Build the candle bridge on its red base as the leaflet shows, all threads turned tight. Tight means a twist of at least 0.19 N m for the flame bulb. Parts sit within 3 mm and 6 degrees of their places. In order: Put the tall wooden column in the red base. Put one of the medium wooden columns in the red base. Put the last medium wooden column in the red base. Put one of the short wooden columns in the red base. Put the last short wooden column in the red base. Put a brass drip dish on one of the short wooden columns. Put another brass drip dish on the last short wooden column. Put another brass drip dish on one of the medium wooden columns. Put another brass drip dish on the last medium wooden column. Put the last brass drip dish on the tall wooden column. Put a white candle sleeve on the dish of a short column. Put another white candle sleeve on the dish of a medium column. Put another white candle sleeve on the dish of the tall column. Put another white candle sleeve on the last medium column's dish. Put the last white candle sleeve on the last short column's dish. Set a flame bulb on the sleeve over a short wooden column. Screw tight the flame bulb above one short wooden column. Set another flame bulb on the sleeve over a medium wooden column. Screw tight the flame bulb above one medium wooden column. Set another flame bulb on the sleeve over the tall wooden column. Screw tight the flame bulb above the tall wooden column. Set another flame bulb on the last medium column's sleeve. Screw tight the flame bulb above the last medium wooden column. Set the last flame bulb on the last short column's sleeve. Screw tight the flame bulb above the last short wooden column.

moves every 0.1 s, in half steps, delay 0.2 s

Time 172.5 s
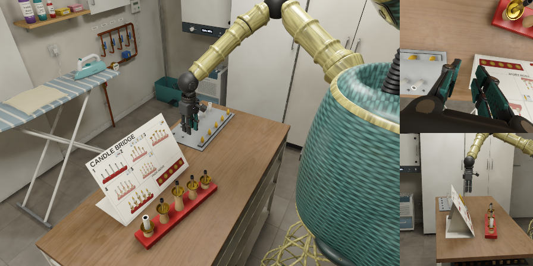C536 R490682513500600500429500430033e585560550

R504524603e528530524
R502528602e522532522
R498530600e517534519
R496532598e511536517
R492536598e503540514
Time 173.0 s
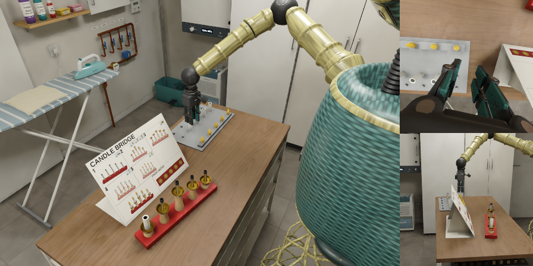C536 R491689541500600500429500430033e592569557

R489540595e495544512
R485544589e489548509
R484546577e483550507
R488540551
R492532529
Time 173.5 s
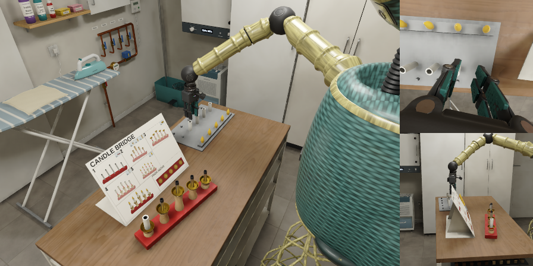C536 R489699567501600499429500430033e591582560

R493516510
hold
hold
hold
hold
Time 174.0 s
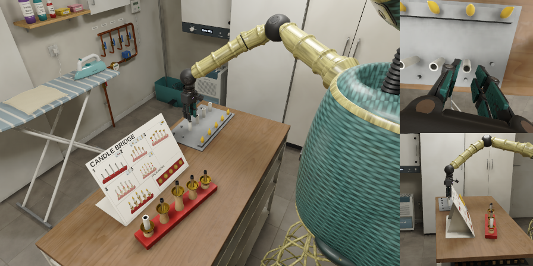C536 R487705573500600500429500430033e589585560

hold
hold
R500498496
hold
hold
hold
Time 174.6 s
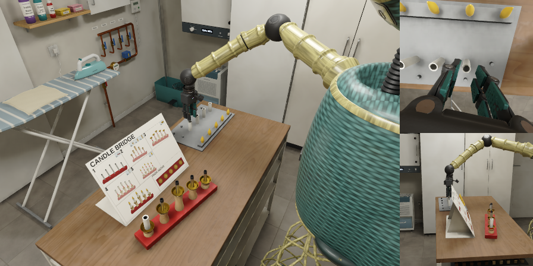C536 R487705573500600500429500430033e589585560

R498516500
R498534500
R498550500
R498556500e482534499
R500550498e488536501
R502536498e492526501
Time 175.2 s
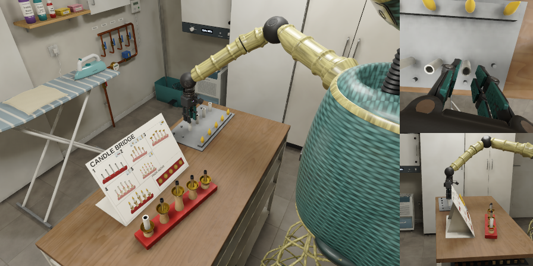C536 R487713573500600500429500430033e586590560

R500516498
hold
hold
hold
R500498500500500500468
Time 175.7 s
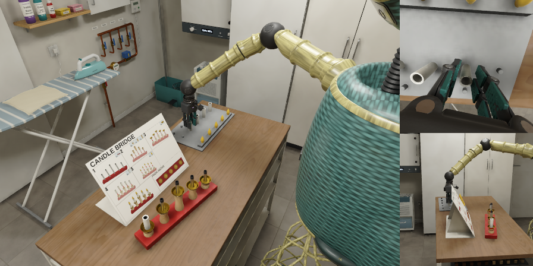C536 R487720573500600500429500430033e585593560

hold
hold
hold
R500496498
R500480498
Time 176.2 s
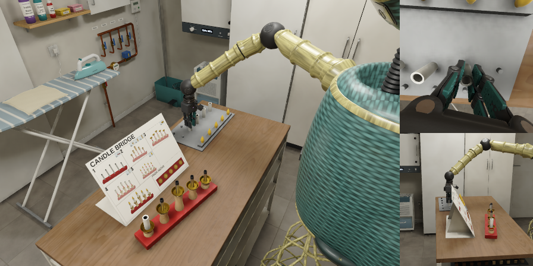C536 R487720573500600500429500430018e585593560

R500458498
R501436486
R502422468e520450500
R504422444e520448498
R504428424e515446493
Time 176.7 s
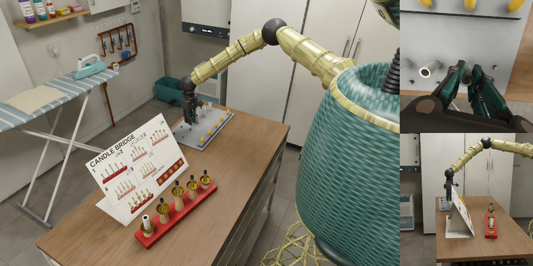C536 R487710571500600500429500430018e588585560

R503436412e507446489
R501442408e501450486
R500448402e493456483
R496452401e488454479
R496456399e484456477
